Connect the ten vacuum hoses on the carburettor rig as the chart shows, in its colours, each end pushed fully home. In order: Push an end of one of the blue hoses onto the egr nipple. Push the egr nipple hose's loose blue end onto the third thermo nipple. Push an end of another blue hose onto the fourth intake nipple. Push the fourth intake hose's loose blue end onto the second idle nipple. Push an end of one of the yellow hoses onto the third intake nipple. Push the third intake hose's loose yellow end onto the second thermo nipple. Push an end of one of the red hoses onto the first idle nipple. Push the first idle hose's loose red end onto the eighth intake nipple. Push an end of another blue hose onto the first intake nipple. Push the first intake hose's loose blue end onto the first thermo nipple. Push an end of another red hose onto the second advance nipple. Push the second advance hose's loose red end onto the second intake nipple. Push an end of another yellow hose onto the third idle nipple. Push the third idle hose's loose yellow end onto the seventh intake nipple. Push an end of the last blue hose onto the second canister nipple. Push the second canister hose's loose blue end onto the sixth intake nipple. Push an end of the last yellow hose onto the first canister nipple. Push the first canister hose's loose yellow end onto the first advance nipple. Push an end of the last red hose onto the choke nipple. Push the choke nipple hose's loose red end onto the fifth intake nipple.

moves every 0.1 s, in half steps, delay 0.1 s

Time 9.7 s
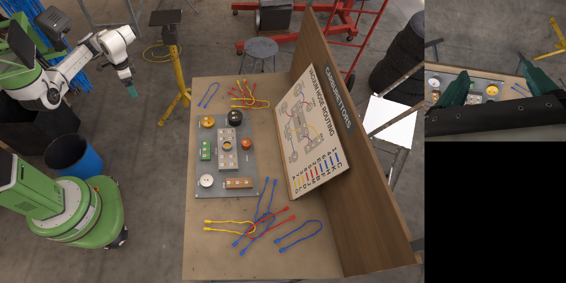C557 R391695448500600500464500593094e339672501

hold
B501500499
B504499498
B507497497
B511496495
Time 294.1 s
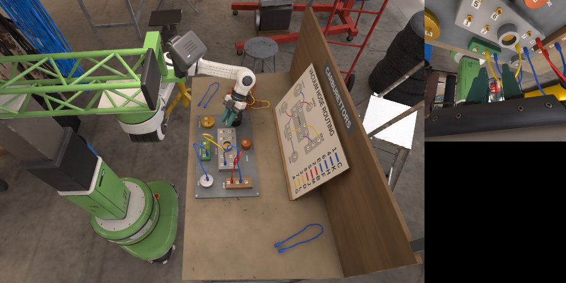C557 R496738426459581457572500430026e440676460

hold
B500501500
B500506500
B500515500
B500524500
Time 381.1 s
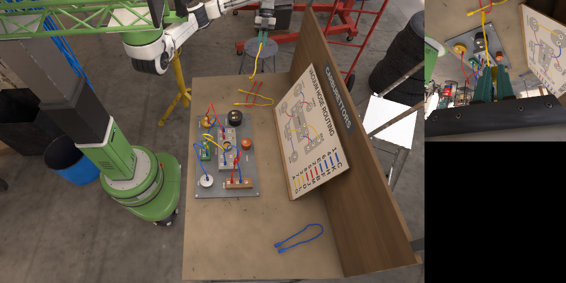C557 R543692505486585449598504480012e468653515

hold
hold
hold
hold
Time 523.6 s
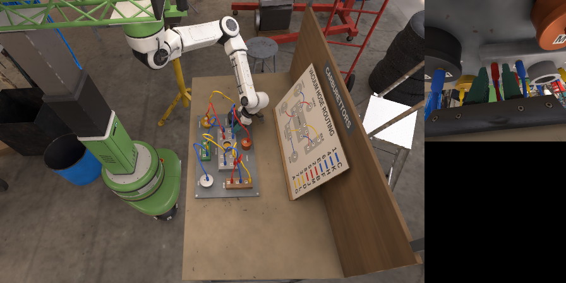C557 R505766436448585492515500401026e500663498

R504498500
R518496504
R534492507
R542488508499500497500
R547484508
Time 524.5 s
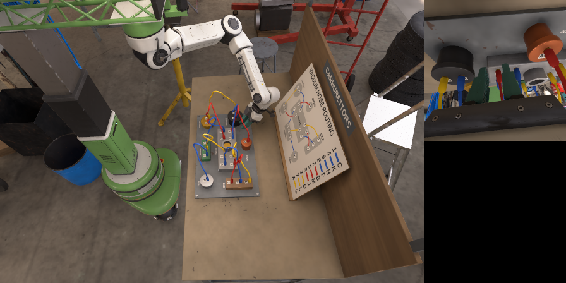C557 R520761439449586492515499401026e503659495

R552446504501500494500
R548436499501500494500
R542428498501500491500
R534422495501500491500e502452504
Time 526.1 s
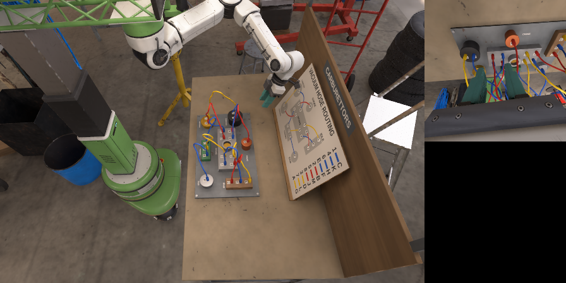C557 R540717436463593494515500401034e505630495

hold
hold
hold
hold
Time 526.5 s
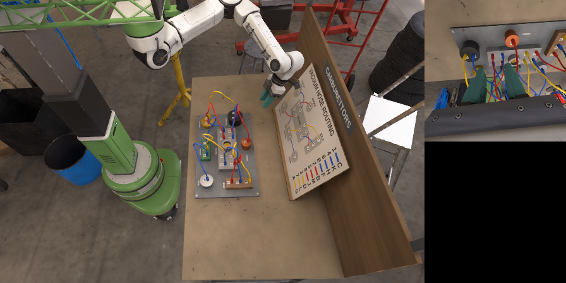C557 R540717436463593494515500401034e505630495

hold
hold
hold
hold
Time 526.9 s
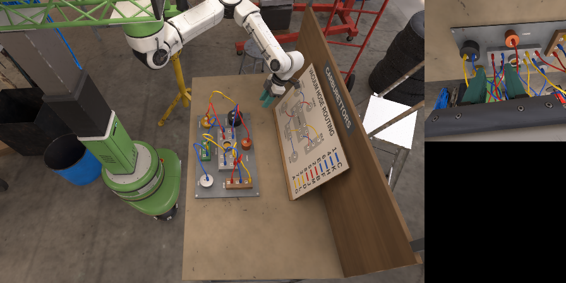C557 R540717436463593494515500401034e505630495

done
